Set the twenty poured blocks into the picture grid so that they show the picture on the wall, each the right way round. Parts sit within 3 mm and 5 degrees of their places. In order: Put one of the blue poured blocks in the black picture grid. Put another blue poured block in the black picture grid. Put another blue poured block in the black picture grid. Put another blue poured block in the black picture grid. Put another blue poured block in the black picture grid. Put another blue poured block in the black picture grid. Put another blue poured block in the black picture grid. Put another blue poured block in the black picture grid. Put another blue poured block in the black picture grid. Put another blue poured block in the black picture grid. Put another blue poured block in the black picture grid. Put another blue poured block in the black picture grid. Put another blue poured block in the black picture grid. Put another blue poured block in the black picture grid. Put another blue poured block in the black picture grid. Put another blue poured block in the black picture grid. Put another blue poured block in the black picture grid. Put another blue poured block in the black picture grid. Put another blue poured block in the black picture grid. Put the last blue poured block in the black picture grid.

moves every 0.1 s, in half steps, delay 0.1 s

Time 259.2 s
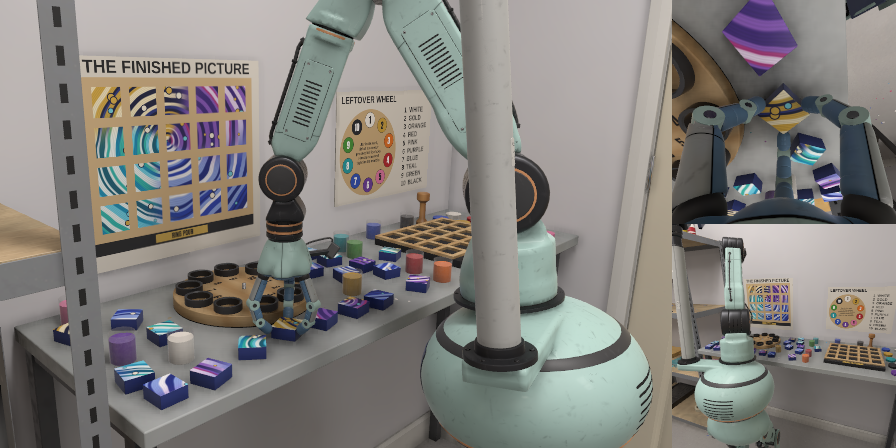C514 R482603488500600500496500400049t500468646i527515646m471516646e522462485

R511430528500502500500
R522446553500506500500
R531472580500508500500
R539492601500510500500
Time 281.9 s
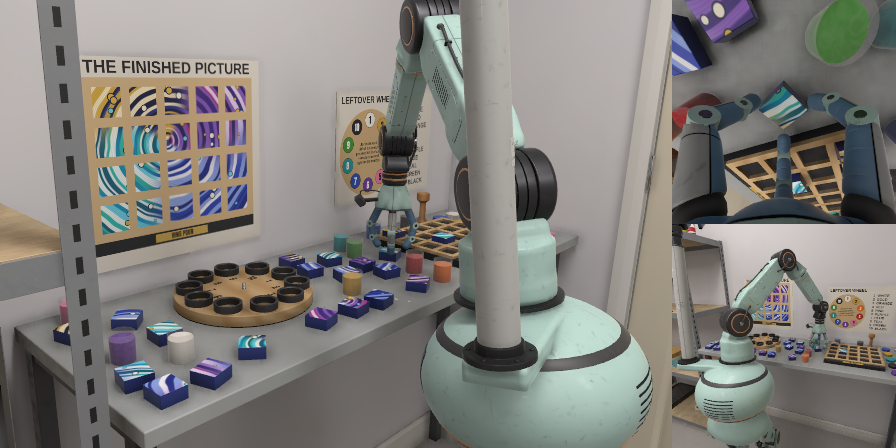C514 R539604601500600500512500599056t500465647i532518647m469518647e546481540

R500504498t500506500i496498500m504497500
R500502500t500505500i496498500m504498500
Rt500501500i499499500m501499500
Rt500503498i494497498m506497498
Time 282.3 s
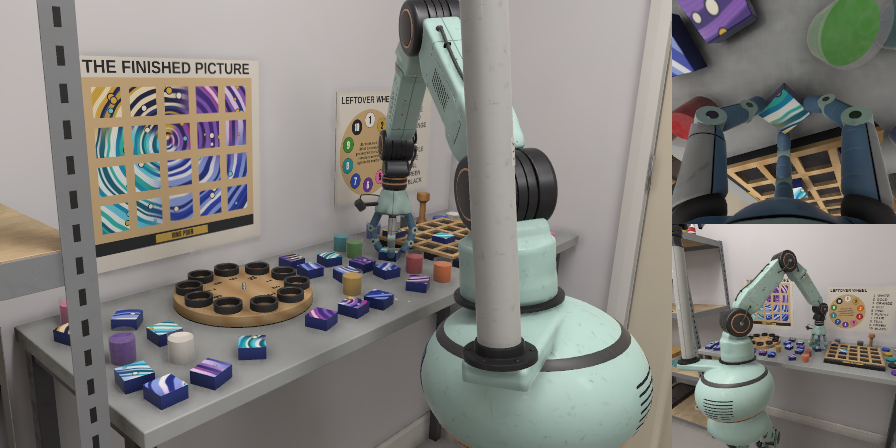C514 R539605601500600500512500599050t500468647i529517647m471517647e546481540

R500498500t500504498i493496498m508496497
R500484500t500506498i492496497m509496497
R500466500500498500500i492496498
R502456502500490500500m508496498
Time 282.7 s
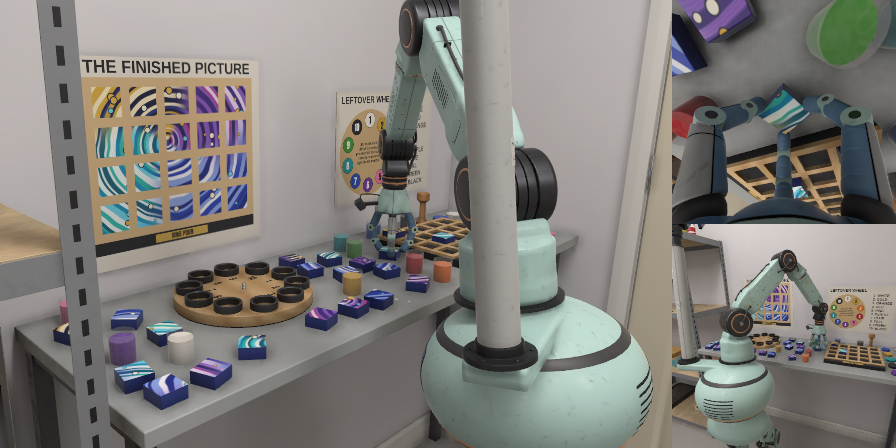C514 R539603601500600500512500599048t500469646i529516646m472516646e546479538

R503458506500476500500
R506476511498454500500
R511492516500436500500
R514500520500422500500
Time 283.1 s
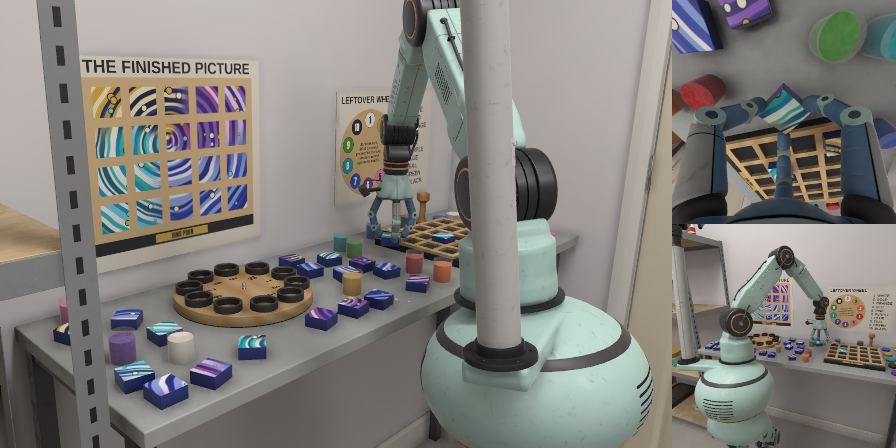C514 R539596602500600500493500600048t500469646i529516646m472516646e547477537

R514500520500414500500
R514500522500414500500i491497498
R516500521500412500500
R516500521500412500500
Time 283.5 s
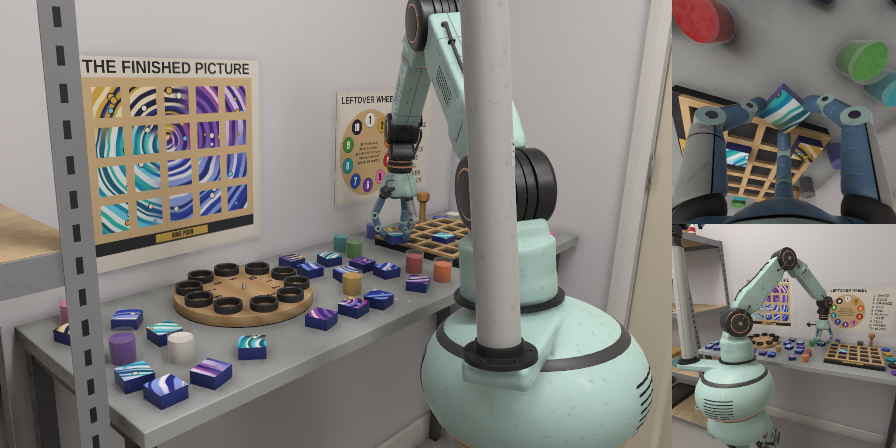C514 R543596607500600500430500572048t500469646i529516646m472516646e549480540

R514500522500412502500
R514500522500412502500
R516500521500412500500
R517500523500410500500
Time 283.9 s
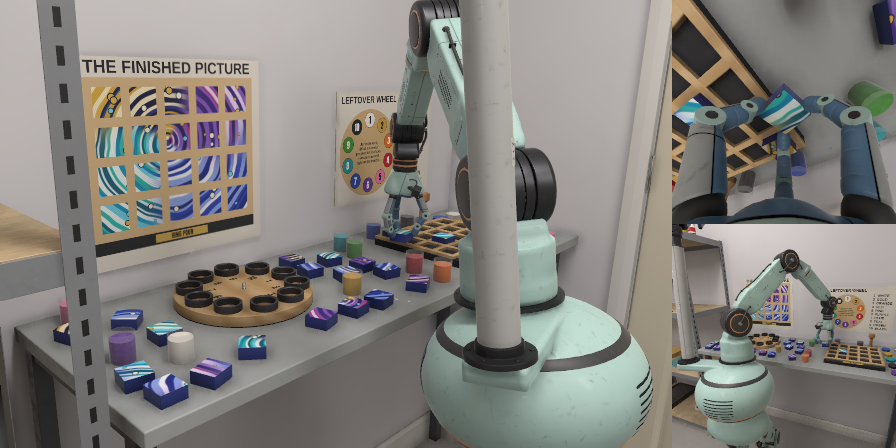C514 R546596612500600500401500513048t500469646i528516646m472516646e551482542

R516500521500412500500
R516500521500412500500
R514500522502412500500i491497498m509497498
R514502520500416500500
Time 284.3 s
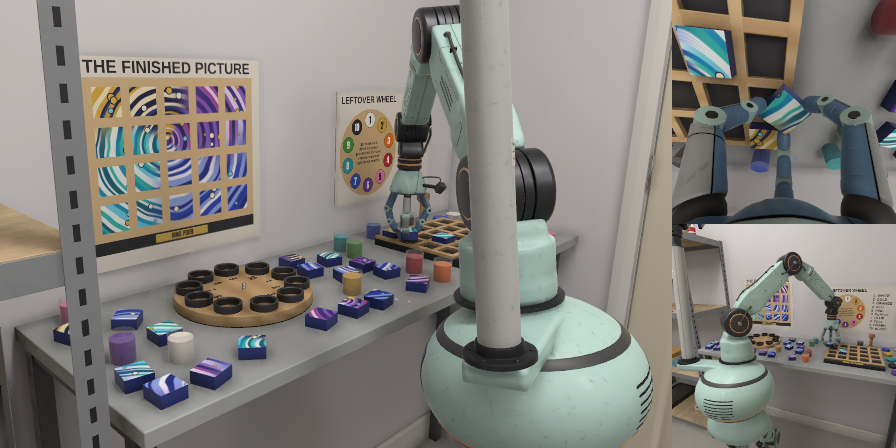C514 R550596617500600500414500449048t500469646i528516646m472516646e553485545

R511500516500428500500
R508500513500448502500
R505500507500466502500
R502500502500484500500
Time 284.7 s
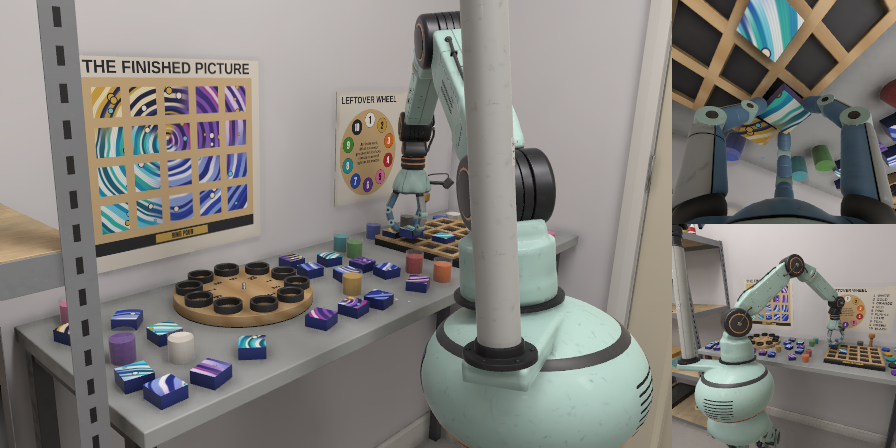C514 R552596620500600500447500415048t500469646i528517647m472517647e554487547

hold
hold
R500502502500502500500t500506498i488496496m512495496
R501506504500504500500
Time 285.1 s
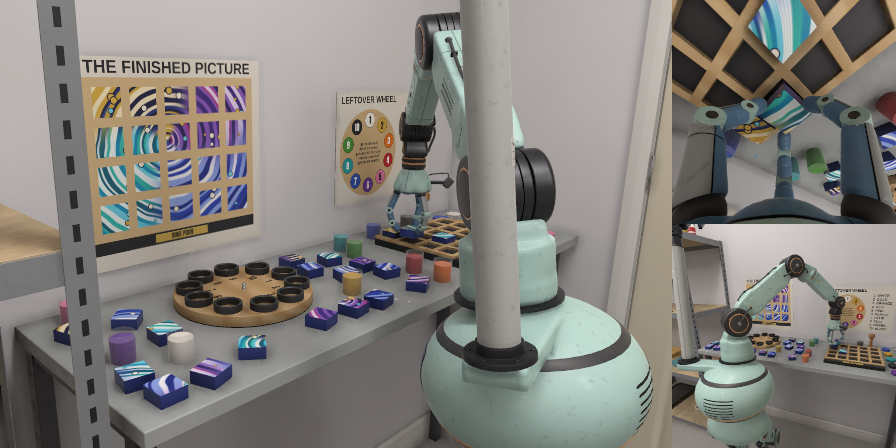C514 R552596620500600500451500413048t500469646i528517647m472517647e554487547

R501508504500504500500i488495496
R500508502500504500500
R500510502
R500512500
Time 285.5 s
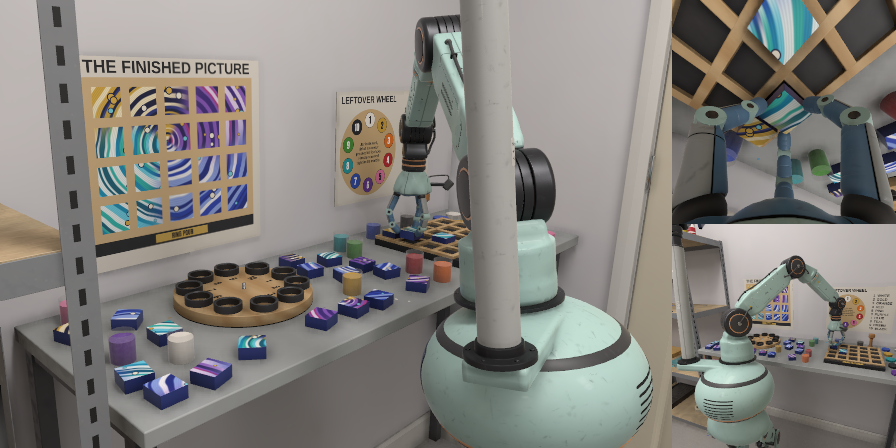C514 R552598621500600500448500415048t500470646i528517646m472516646e554488548

R500512500
R500512500t500504499i491497497m509497497
R500510500t500501499i497499499m503499499
R500506500t500499500i501500500m499501500
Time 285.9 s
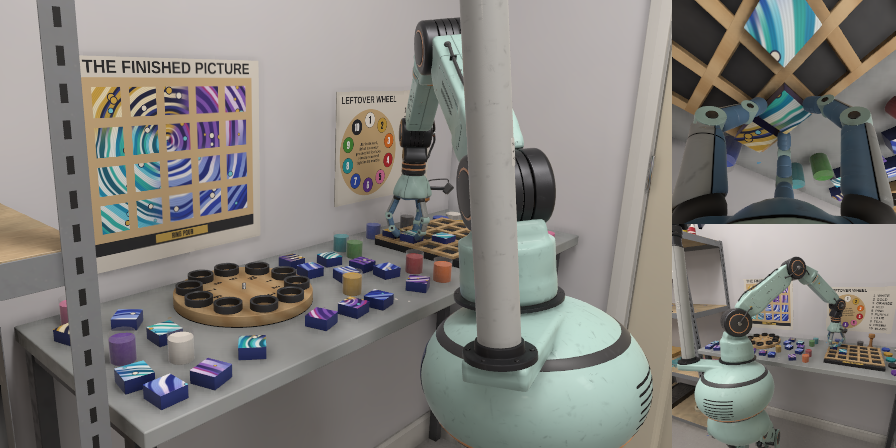C514 R552600621500600500448500415048t500470646i528517646m472517646e554490549

Rt500497500i503501500m497501500
Rt500497500i502502500m497501500
Rm498501500
Ri500501500
R500498500
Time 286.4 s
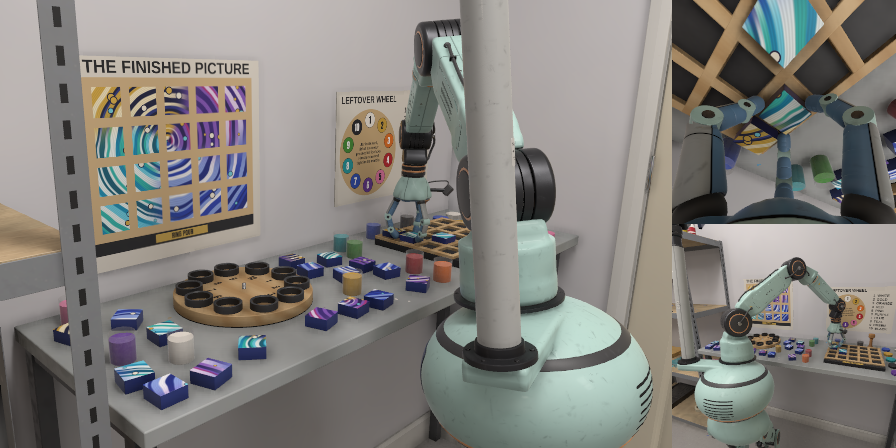C514 R552601621500600500448500415055t500466646i531519646m469518647e554490549

R500482500
R500468498t500497500i502501500m498501500
R494462489500502500500t500496500i503501500
R483466477t500496501m498501500
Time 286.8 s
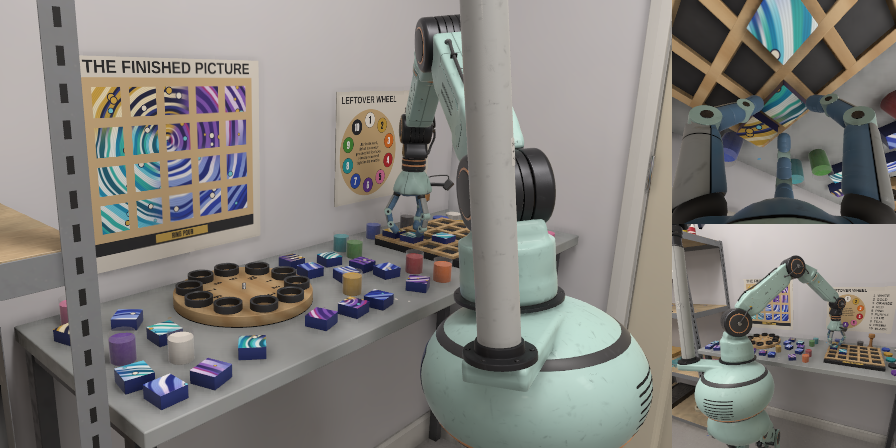C514 R552595620500600500448500415059t500463646i532519646m467519647e554486546

R467480453500504500500
R455492431500508500500
R443498415500510500500
R435500404500510500500
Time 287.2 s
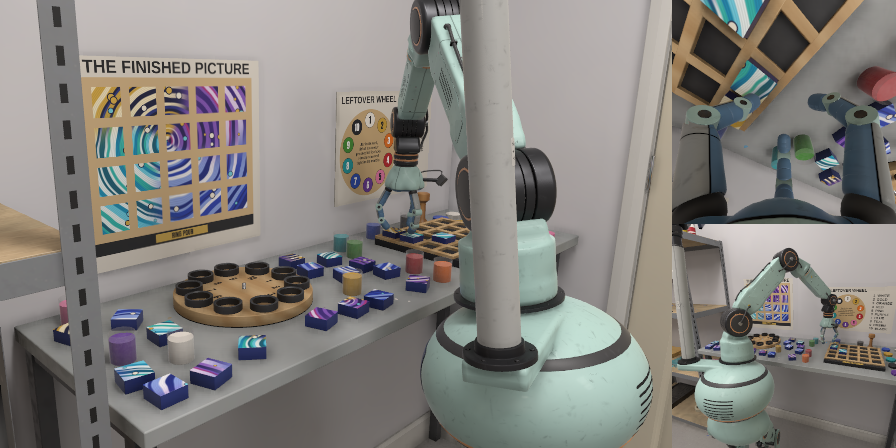C514 R543592607500600501443501418062t500461647i534520646m466519647e549477537

R432500399498510500500
R432498399498510500500
R434500398498510500500
R434500398498510500500
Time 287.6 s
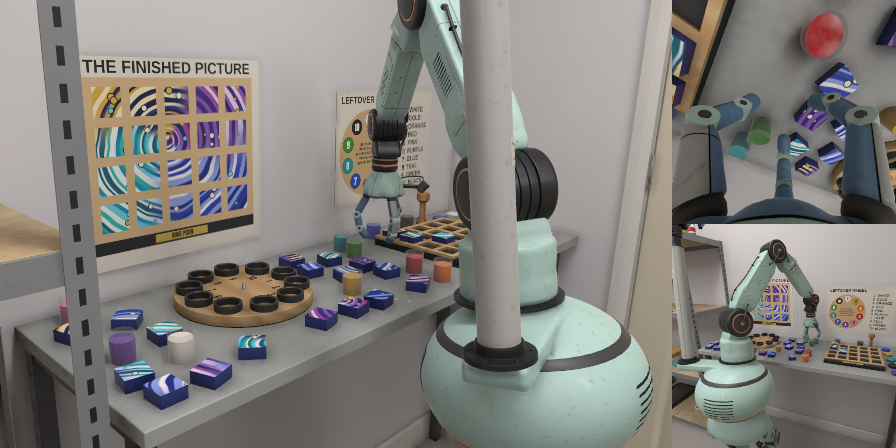C514 R528592584500600501437501422062t500461647i534520646m466519647e542468524

R432500399498510500500
R433500401498510500500
R433500401498510500500
R435500400498510500500
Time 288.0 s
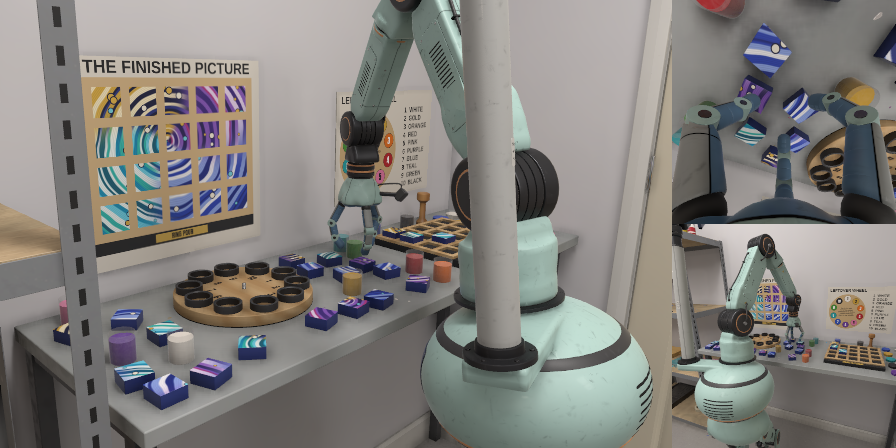C514 R515593565500600501432501427062t500461647i534520646m466519647e538464515

R435500400498508500500
R432500399498510500500
R430500399498510500500
R430500399498510500500
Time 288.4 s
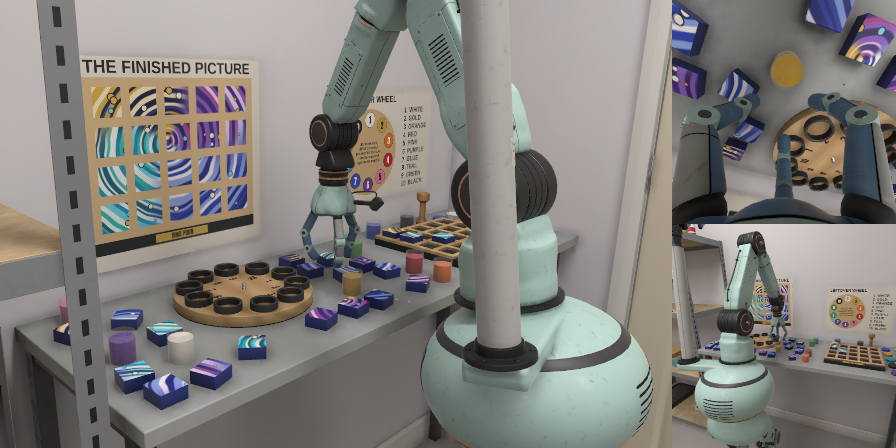C514 R498593540501600501426501433062t500461647i534520646m466519647e533460502

R433500401498510500500
R433500401498510502500
R430500399498510502500
R430500399498510500500
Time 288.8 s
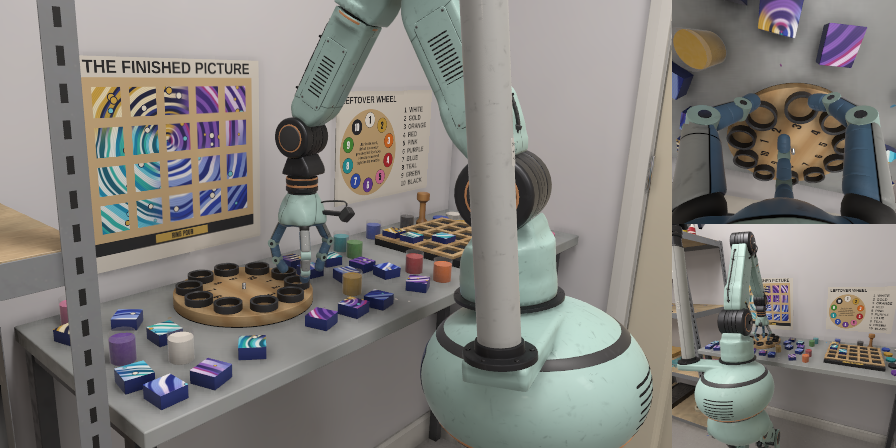C514 R484593518500600501421501438062t500461647i534520646m466519647e529460494

R431500401498510500500
R431500401498508500500
R431500401498510500500
R428502399498510500500
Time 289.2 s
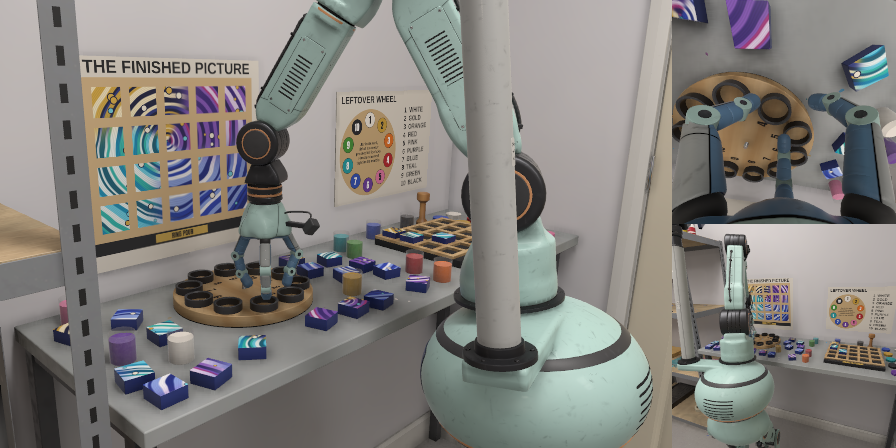C514 R469592496501600501417501444062t500461647i534520646m466519647e522462487

R430502399498510502500
R430500399498510502500
R428500399498510500500
R428502399498510500500
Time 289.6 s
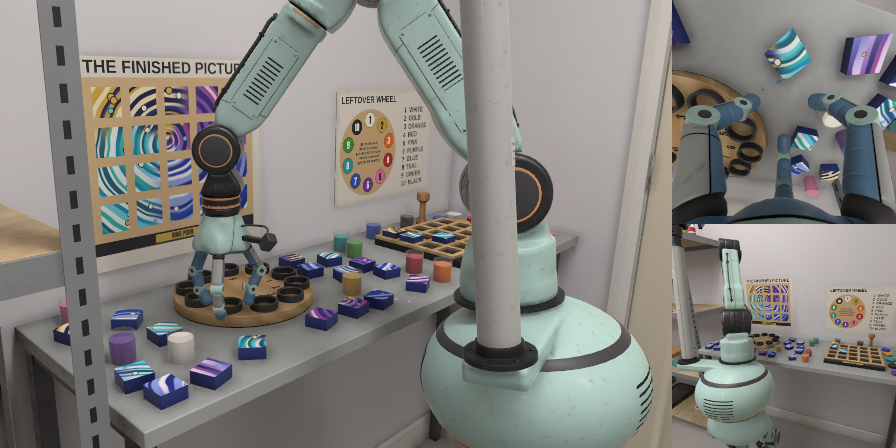C514 R454592474501600501413501451062t500461647i534520646m466519647e513466478

R428502399498510500500
R431500401498510502500
R436502408498508502500
R447504422498508500500
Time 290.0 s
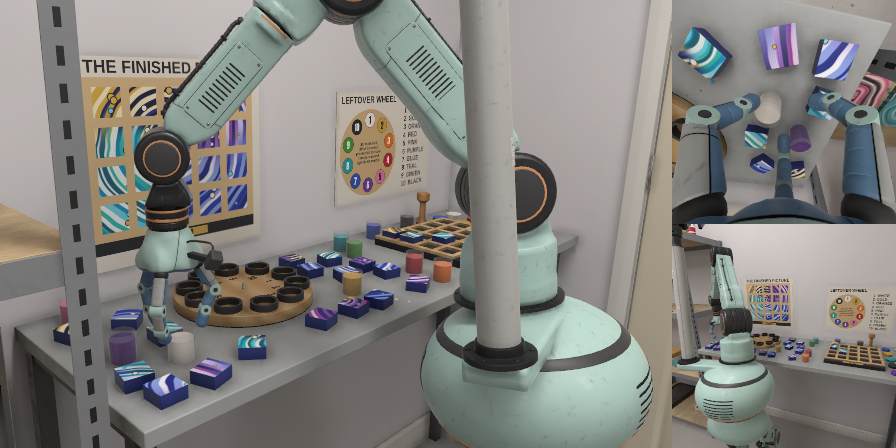C514 R440593453500600501410500457062t500461647i534520646m466519647e504474469

R461512446
R478516468500504502500
R489512486500502502500
hold
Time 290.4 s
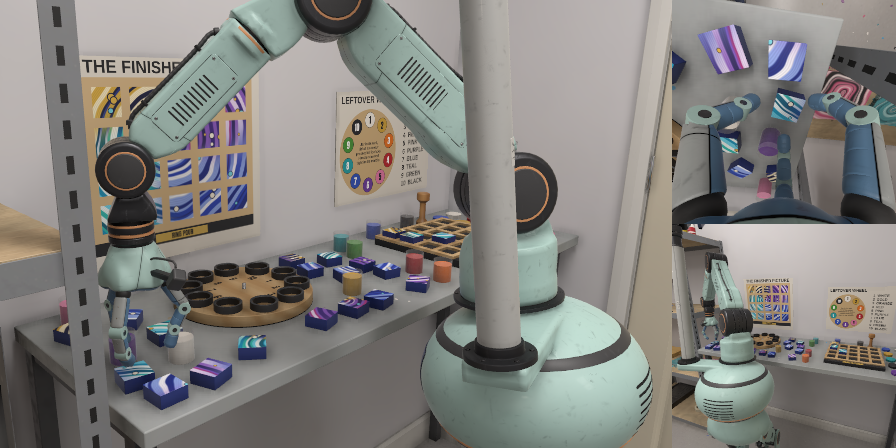C514 R434595445500600501408501460062t500461647i534520646m466519647e499479464

hold
hold
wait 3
R498500500
hold
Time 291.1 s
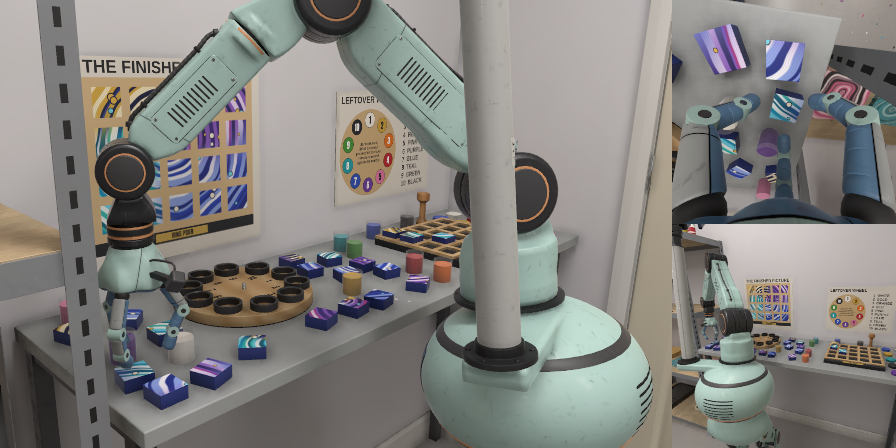C514 R434595445500600500408500460062t500461647i534520646m466519647e499478464

hold
hold
R495500505
R488500510
R490500510500502500500
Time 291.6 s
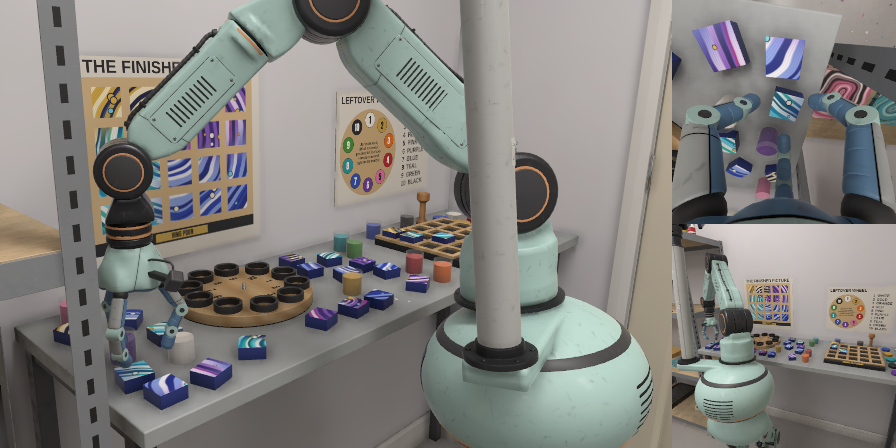C514 R432595446500600500408500460062t500461647i534520646m466519647e498479465

hold
hold
hold
R497510494
R495520493
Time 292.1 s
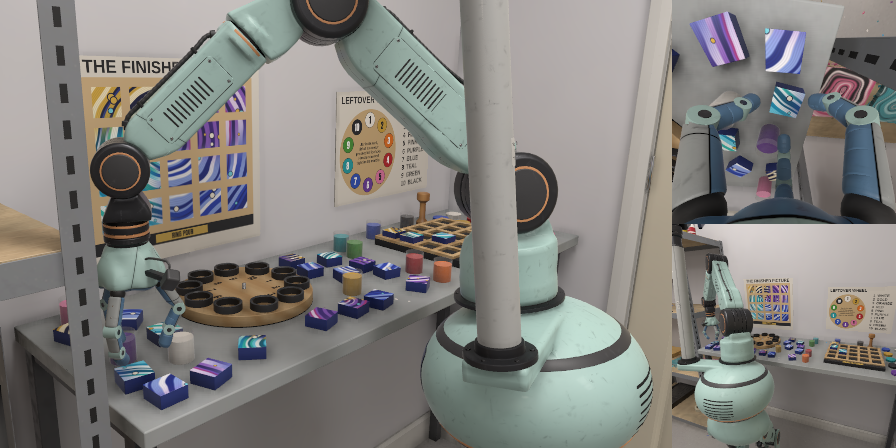C514 R432595446500600500408500461062t500461647i534520646m466519647e498480464

R493528493
R495530495
R497530496
R500528498t500506500i495497500m505497500
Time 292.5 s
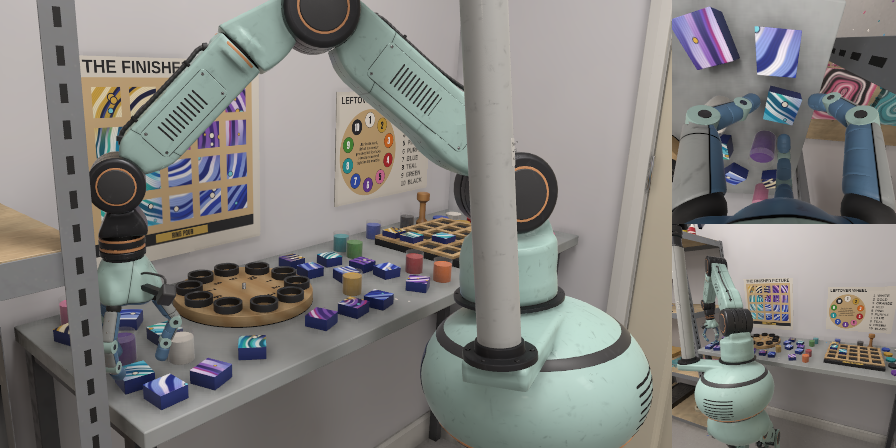C514 R431601445500600500408500461062t500461647i534520646m466519647e494484463

R500520500t500512500i490494500m510494500
R500510500t500503500i498499500m502499500
R500504500t500504499i494497499m506497499
Rt500505498i493496498m507496498
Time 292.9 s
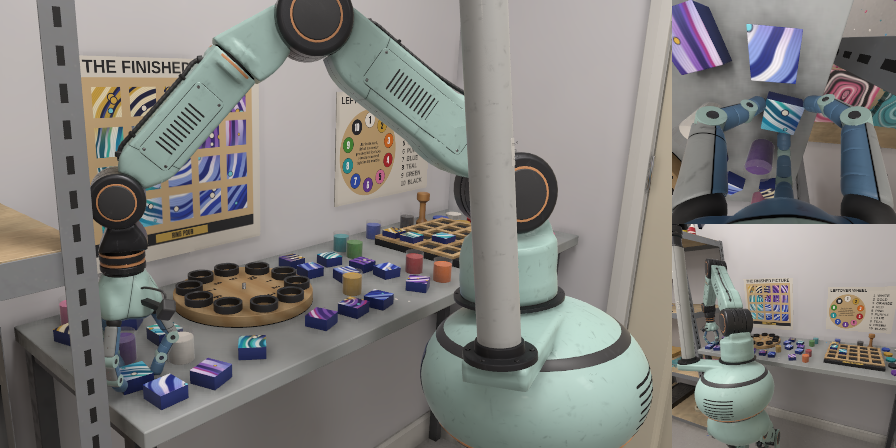C514 R431605445500600500408500461051t500467647i530517647m471517647e493485463

Rt500507498i492495498m508495498
hold
R500498500m507497498
R500484500
R502464502
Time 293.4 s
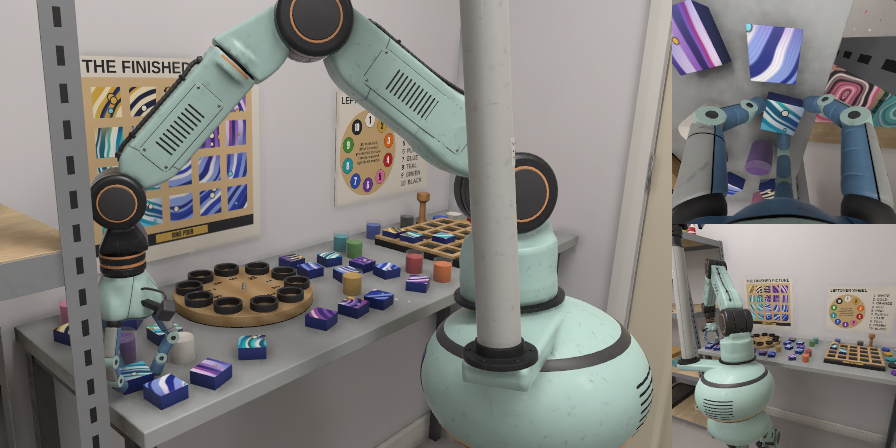C514 R431605445500600500408500461048t500469646i529517647m472516647e494485463

R510440510498506500500
R518428521498512500500
R536446542500524498500
R556474561502534498500
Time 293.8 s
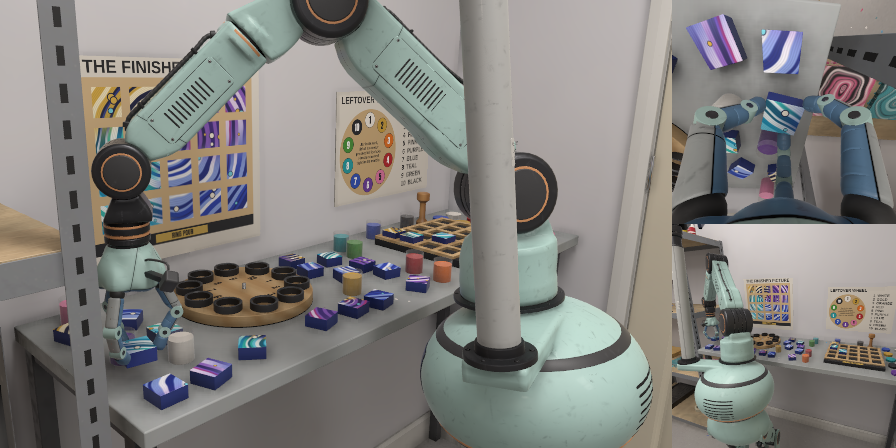C514 R434592448499600499406499467048t500469646i529517647m472516647e502475467

R569490577502540500500
R579496585500544500500
R584498590500546498500
R584500590502546498500
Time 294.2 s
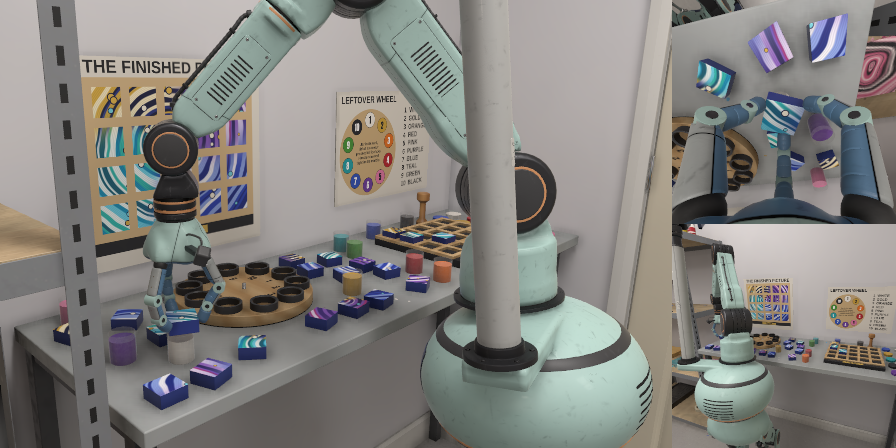C514 R447590463499600500400499493048t500469646i529517647m472516647e510468474

R582500591502546498500
R582500589502546498500
R582500589502546500500
R582500589502546500500
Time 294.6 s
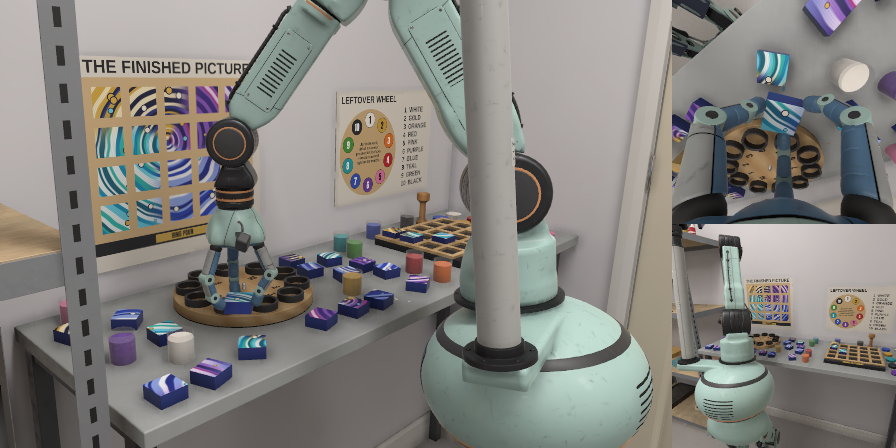C514 R467590485500600499405500532048t500469646i529517647m472516647e524460483

R584498588502546498500
R582498589502546498500
R580500589502546498500
R582500591502546498500
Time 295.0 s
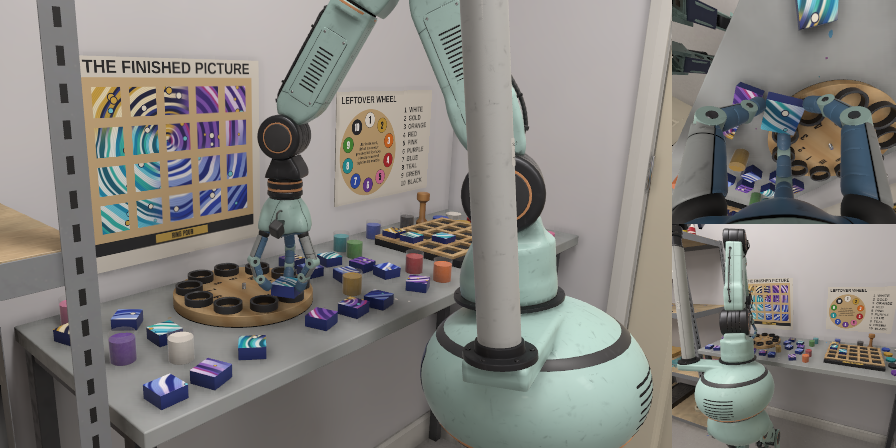C514 R485590504500600499422500563048t500469646i529517647m472516647e534456489

R582500591502546500500
R582500591502546500500
R582500591502546498500
R580500591502546498500
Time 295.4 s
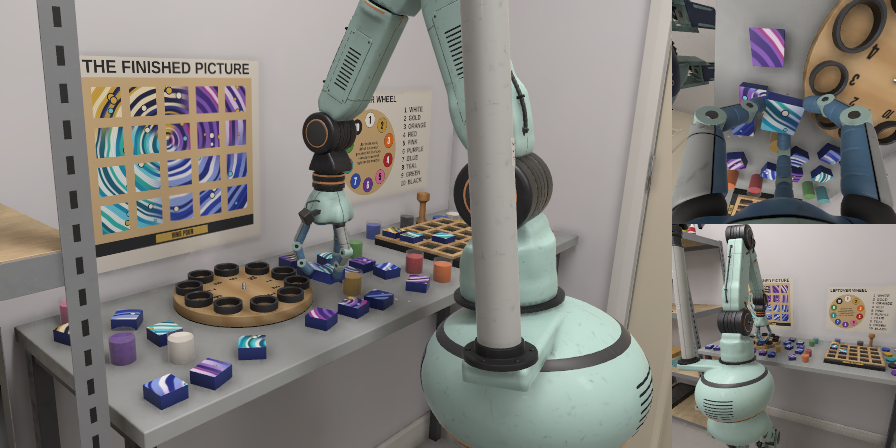C514 R501590521499600499445500583048t500469646i529517647m472516647e540455492

R580500591502546498500
R580500591502544498500
R580500593502546498500
R580502593502546498500t500505499i492496498
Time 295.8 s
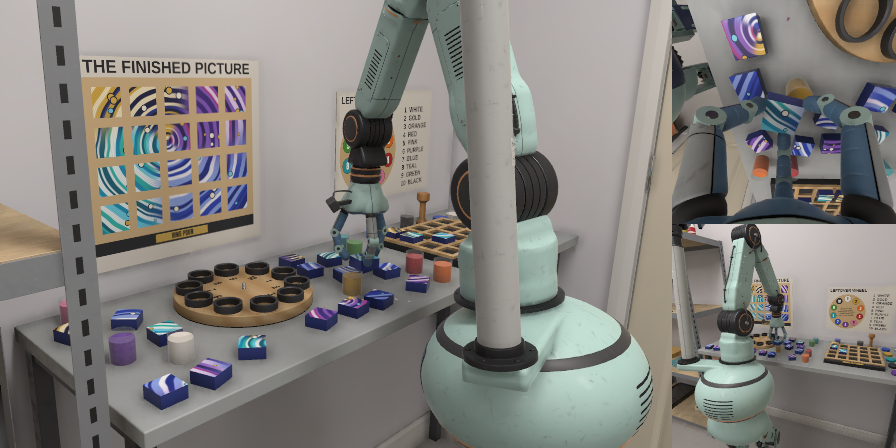C514 R522590543499600499480501598048t500469646i529517647m472516647e545456501

R581500595502546498500
R580500593502546498500
R580500593502546498500
R582502592502546498500
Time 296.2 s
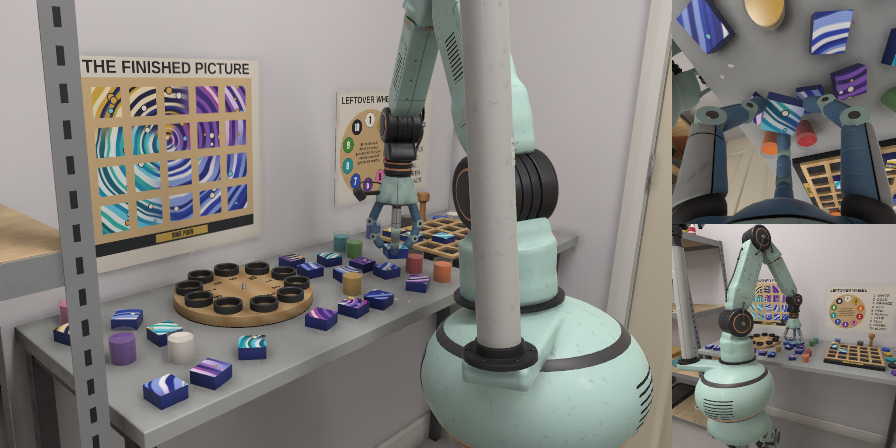C514 R539590563499600499516501599048t500469647i529517647m472516647e549460512

R583502594502546498500
R583502594502546498500
R583500594502544498500
R583500594502544498500
